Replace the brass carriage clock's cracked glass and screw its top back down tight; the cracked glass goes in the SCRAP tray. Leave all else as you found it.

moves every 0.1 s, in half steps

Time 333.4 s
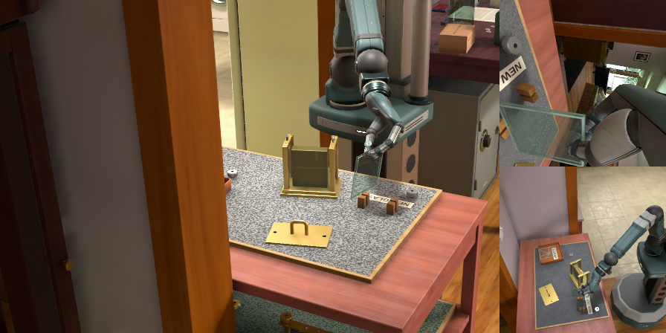C526 R560685650446561442573500431000t515539624i522551626m504554625e565617781

R495466504
R489442509500502500500
R480428517500504500500
R471426528500506500500
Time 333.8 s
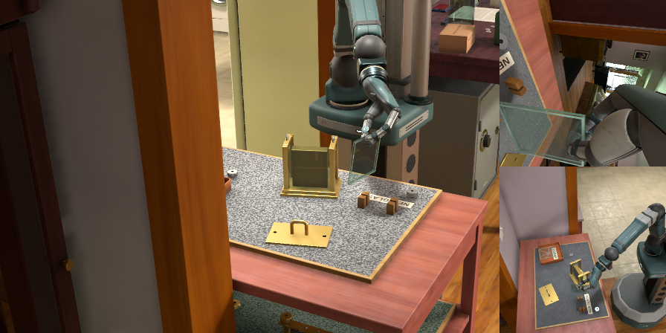C526 R557675652445561443572500431000t515539624i522551626m504554625e564615785

R460430537500508500500
R452440542502510499500
R443450547502510499500
R439458552500512500500
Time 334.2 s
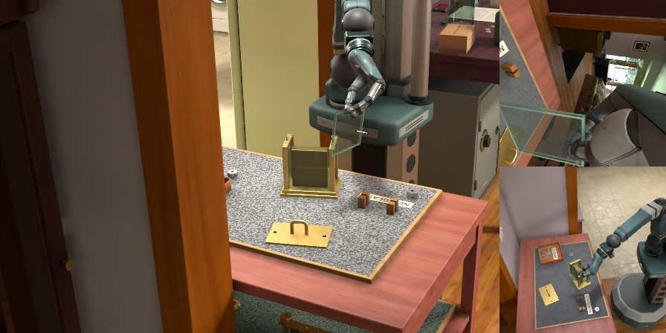C526 R549663660443562446568500427000t515539624i522551626m504554625e563612796

R436466555500512500500
R434476555503514500500
R432484556502514499500
R430494557502516499500
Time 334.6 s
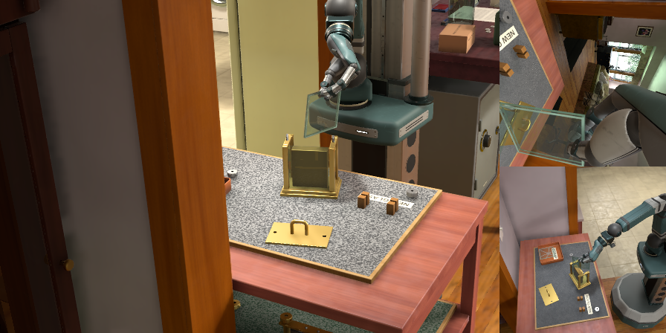C526 R536656671438562452561500421000t515539624i522551626m504554625e562609806

R429502559502516499500
R430512557502516499500
R432520556502516499500
R435530553502516499500
